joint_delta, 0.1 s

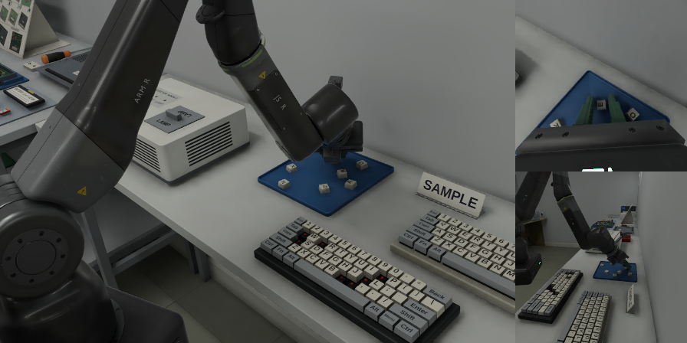R joints 24 53 99 -80 -30 -138, 648 -157 28, 64 25 -73, 36 -93 0, 26. Torso joints 443. Camera -225 -534 573, 72 46 -52, 49 -87 -10

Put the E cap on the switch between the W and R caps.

R500500499498500502474
